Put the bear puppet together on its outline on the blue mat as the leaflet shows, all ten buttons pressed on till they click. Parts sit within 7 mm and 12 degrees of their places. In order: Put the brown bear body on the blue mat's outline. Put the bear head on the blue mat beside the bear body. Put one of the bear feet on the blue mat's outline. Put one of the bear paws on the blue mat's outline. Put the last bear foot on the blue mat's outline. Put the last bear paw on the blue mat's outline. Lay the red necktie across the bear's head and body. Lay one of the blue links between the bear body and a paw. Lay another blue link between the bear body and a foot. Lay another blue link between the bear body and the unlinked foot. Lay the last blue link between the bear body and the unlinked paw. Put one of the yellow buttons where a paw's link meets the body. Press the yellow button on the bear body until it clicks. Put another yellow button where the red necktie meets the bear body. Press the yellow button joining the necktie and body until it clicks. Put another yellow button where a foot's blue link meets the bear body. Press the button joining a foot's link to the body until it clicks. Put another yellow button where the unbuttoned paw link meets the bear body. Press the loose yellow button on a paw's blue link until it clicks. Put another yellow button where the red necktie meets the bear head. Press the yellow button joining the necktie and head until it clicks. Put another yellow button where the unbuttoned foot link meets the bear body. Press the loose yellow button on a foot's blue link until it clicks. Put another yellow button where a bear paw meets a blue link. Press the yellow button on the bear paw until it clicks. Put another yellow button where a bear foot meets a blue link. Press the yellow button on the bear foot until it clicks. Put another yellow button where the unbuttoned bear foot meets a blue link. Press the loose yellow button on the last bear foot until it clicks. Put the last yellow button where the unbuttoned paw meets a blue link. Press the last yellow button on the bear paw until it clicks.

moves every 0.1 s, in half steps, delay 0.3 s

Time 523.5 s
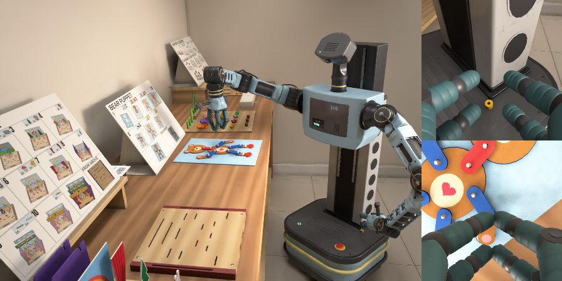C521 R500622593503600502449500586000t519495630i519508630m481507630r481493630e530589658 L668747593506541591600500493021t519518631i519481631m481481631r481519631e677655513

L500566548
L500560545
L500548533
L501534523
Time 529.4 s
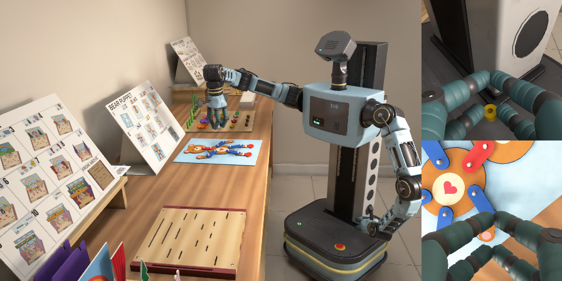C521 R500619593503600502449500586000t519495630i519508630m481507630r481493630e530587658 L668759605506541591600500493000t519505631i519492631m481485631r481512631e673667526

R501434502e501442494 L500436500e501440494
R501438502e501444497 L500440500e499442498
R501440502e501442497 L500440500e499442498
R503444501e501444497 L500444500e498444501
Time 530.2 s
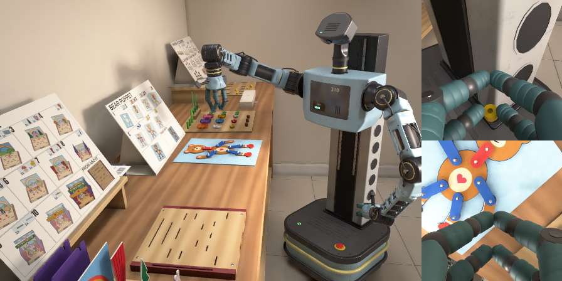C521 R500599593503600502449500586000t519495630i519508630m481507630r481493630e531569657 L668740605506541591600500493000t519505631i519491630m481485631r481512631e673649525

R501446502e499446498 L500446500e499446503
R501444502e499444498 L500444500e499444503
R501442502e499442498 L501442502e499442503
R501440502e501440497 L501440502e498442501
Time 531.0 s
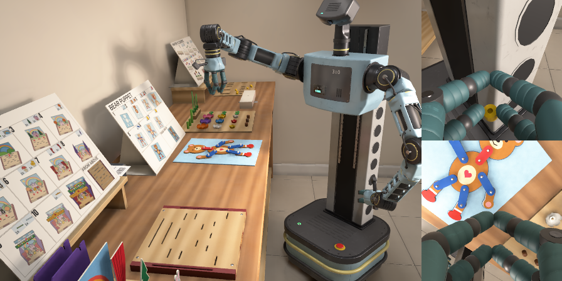C521 R500581593503600502449500586000t519495630i519508630m481507630r481493630e531551657 L668721606506541591600500493000t519505631i519491630m481485631r481512631e673631525

R502444503e499444498 L500446500e498446501
R501446502e501446497 L500446500e499446503
R501444502e501446497 L501446502e499446503
R501444502e501444497 L501444502e500444500
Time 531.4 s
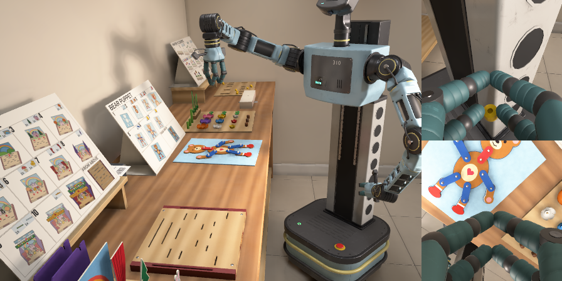C521 R500572593503600502449500586000t519495630i519508630m481507630r481493630e531542657 L668712605506541591600500493000t519505631i519491630m481485631r481512631e673621525

R501444502e501446497 L501444502e498446501
R501448502e499446498 L501450502e498448504
R501456502e498450501 L500458500e498454511
R501468502e498462501 L500470500e497466509
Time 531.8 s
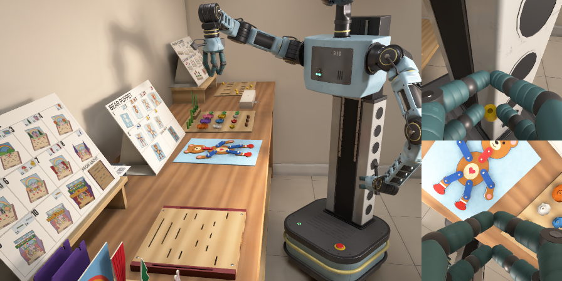C521 R500563593503600502449500586000t519495630i519508630m481507630r481493630e531533657 L668703605506541591600500493000t519505631i519491630m481485631r481512631e673612525

L501480502e499480506
L501490502
hold
R503496501
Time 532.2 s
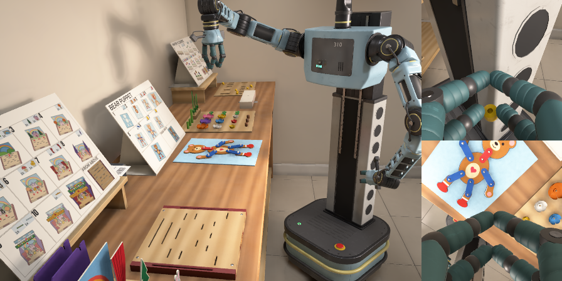C521 R500557593503600502449500586000t519495630i519508630m481507630r481493630e530525658 L668697605506541591600500493000t519505631i519491630m481485631r481512631e673605526

hold
hold
hold
hold
hold
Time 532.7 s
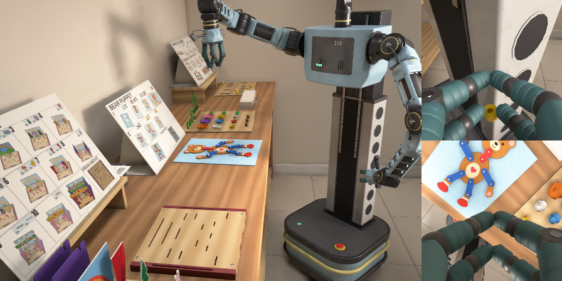C521 R500556593503600502449500586000t519495630i519508630m481507630r481493630e530524658 L668696605506541591600500493000t519505631i519491630m481485631r481512631e673603526

B500500498
B500500497
B500500496
B500500495
B500500494
B500500493
B500500492
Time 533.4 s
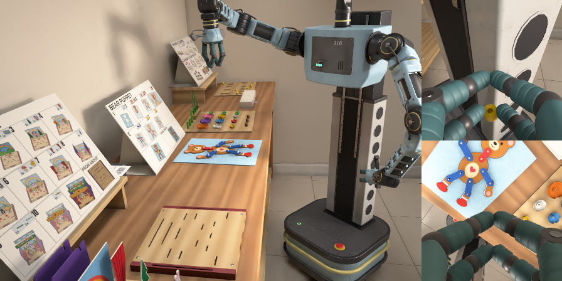C521 R500556594503600502449500586000t519495630i519508630m481507630r481493630e531524659 L667696605507541591600500492000t519505631i519491630m481485631r481512631e672603526

B500500491
B500500490
B500500489
B500500488
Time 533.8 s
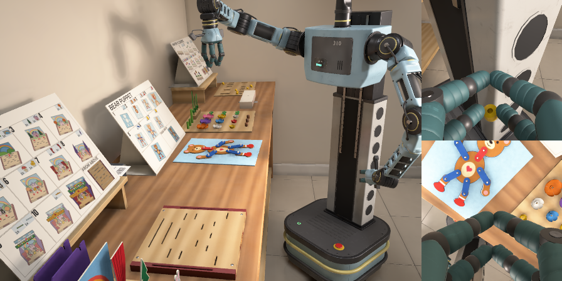C521 R499556597503600502451500587000t519495630i519508630m481507630r481493630e531524661 L667696605509541591600500490000t519505631i519491630m481485631r481512631e670603525

B500500487
B500500487
B500500486
B500500485
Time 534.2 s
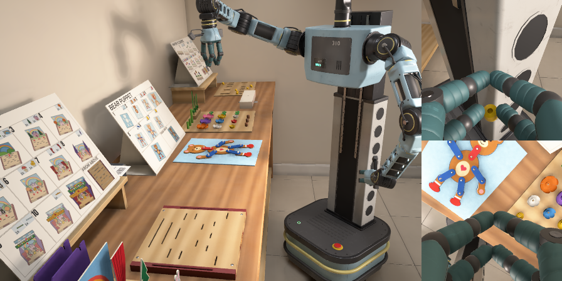C521 R498556601503600501454500589000t519495630i519508630m481507630r481493630e533524665 L666696604512541591599500487000t519505631i519491630m481485631r481512631e667603524

B500500484
B500500484
B500500484
B500500483
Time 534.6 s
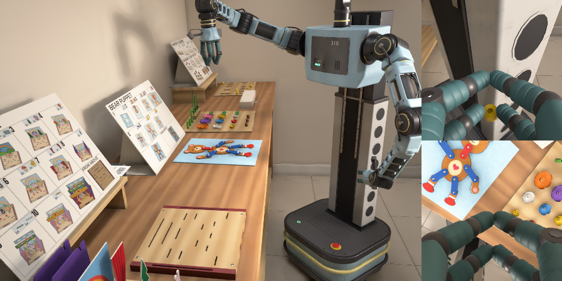C521 R497556608503600501458500591000t519495630i519508630m481507630r481493630e534524669 L665696603516541590599500483000t519505631i519491630m481485631r481512631e662603523

B500500483
B500500482
B500500482
B500500482
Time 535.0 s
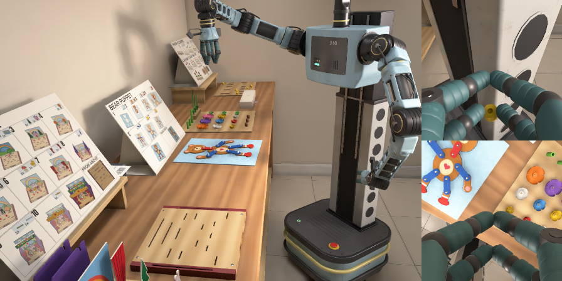C521 R497556615503600501462500593000t519495630i519508630m481507630r481493630e536524674 L664696602520541589598500478000t519505631i519491630m481485631r481512631e657603523

B500500482
B500500482
Ri500497499 B500500481
B500500481
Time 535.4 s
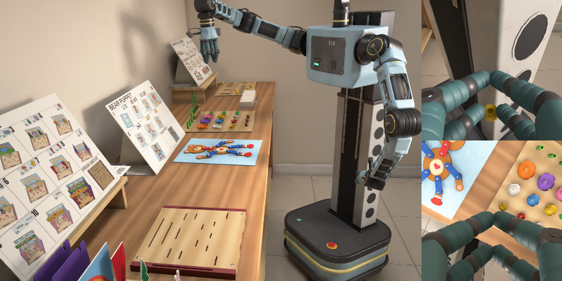C521 R496556622503600501467500594000t519495630i519508630m481507630r481493630e539524680 L663696601525541588596500473000t519505631i519491630m481485631r481512631e652603522

B500500482
B500500482
B500500482
B500500483
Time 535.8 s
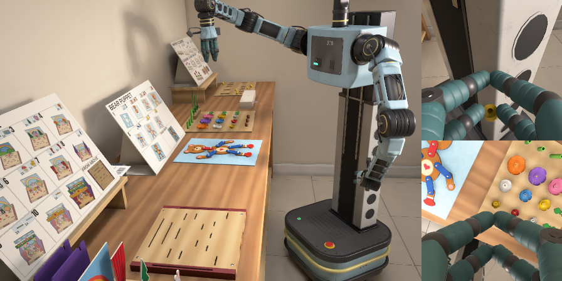C521 R496556631503600501473500596000t519495630i519508630m481507630r481493630e542524686 L661696600529541586595500468000t519505631i519491630m481485631r481512631e646603522

B500500483
B500500483
B500500484
B500500485
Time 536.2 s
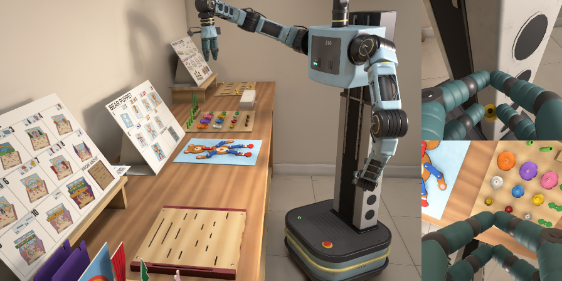C521 R497556638503600501478500597000t519495630i519509630m481507630r481493630e545524691 L660696599534541585593500463000t519505631i519491630m481485631r481512631e640603521

B500500485
B500500485
B500500486
B500500487
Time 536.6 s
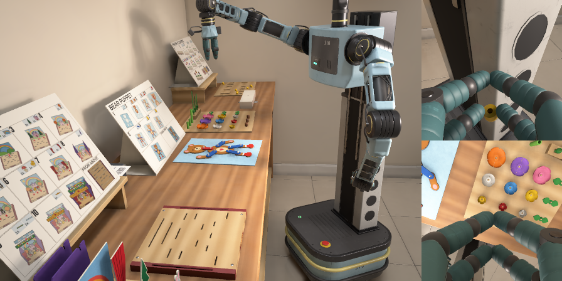C521 R497556645503600500482500598000t519495630i519509630m481507630r481493630e549524695 L659696598538541583591500458000t519505631i519491630m481485631r481512631e635603522

B500500488
B500500489
B500500490
B500500490
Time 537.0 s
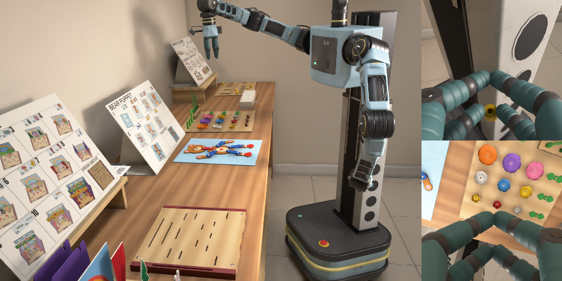C521 R498556651503600500487500599000t519495630i519509630m481507630r481493630e552524699 L657696597541541581589500455000t519505631i519491630m481485631r481512631e631603522

B500500491
B500500493
B500500494
B500500494
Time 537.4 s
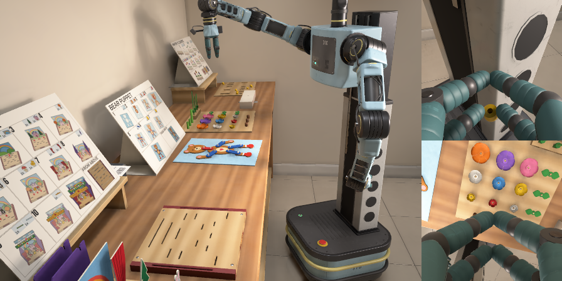C521 R499556656503600500490500599000t519495630i519509630m481507630r481493630e554524702 L656696597544541580588500452000t519505631i519491630m481485631r481512631e628603522

B500500495
B500500497
B500500498
hold
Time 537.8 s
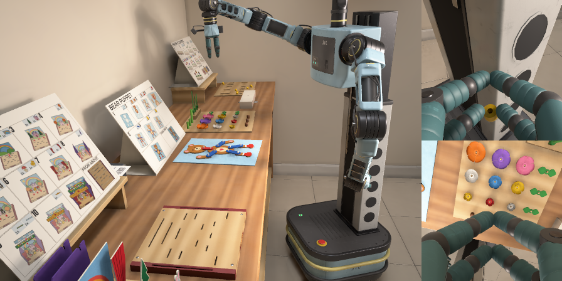C521 R500556659503600500492500600000t519495630i519509630m481507630r481493630e556524704 L656696596546541579587500450000t519505631i519491630m481485631r481512631e626603523

B500500493
B500500479
B500500461
B500500449
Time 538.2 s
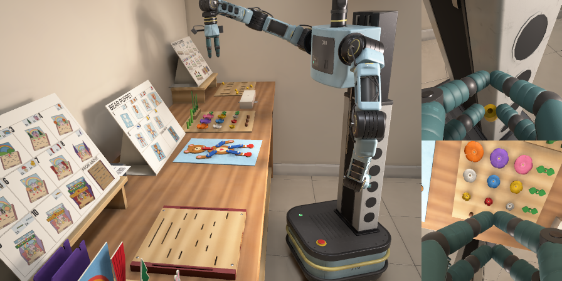C521 R500556660503600500492500600000t519495630i519509630m481507630r481493630e556524704 L656696596546541579586500449000t519505631i519491630m481485631r481512631e625603523

B500500448
Ri500496499 B500500458
B500500476
hold
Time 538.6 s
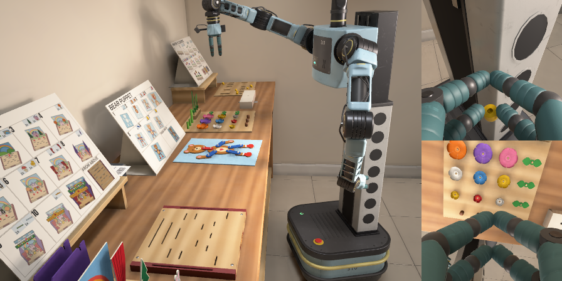C521 R504556674503600500502500600000t519495630i519509630m481507630r481493630e564524713 L653696595554541574581500441000t519505631i519491630m481485631r481512631e615603525

hold
hold
hold
hold
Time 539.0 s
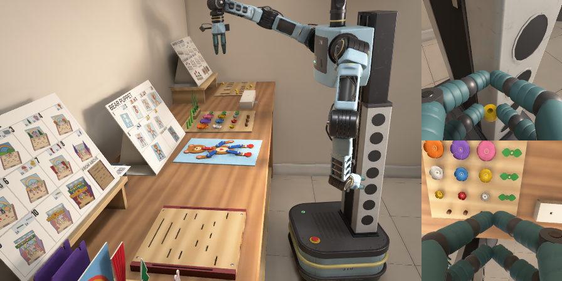C521 R508556685503600499511500599000t519495630i519508631m481507630r481493630e572524719 L650696595560541569576500435000t519505631i519491630m481485631r481512631e606603528

L495496496501500502500
L488490489502500503500
L472478475505498508500
L456466464510496512500
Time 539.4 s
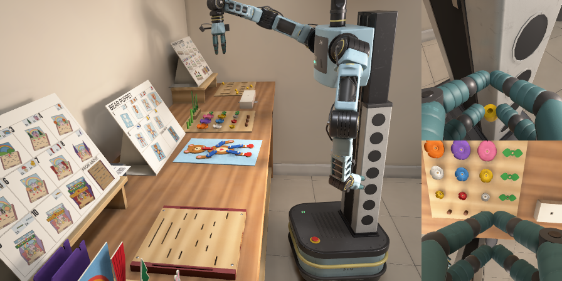C521 R508556685503600500510500599000t519495630i519508631m481507630r481493630e571524719 L650696595560541569576500435000t519505631i519491630m481485631r481512631e607603528

L434450452515496519500
Ri500497498 L416436443519496526500
L398422437523498535500
L388414437524498541500
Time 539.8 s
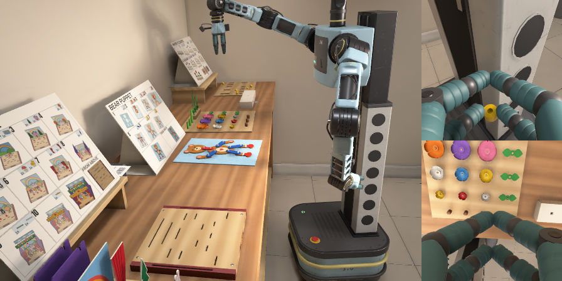C521 R508556685503600500510500599000t519495630i519508631m481507630r481493630e571524719 L646693591557541571576504435000t519505631i519491630m481485631r481512631e606600524

L387414442524500544500
L393416448522502545500
L398418452519504545500
L401420457520506546500
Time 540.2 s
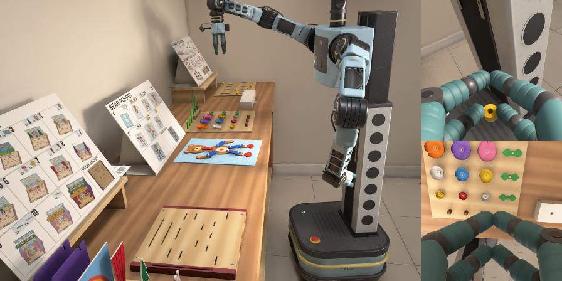C521 R508556685503600500510500599000t519495630i519508630m481507630r481493630e571524719 L631682582549543576575524438000t519505631i519491630m481485631r481512631e606587512

L401418457520510549500
L398414456519512555500
L394410454517516560500
L393406452515520564500
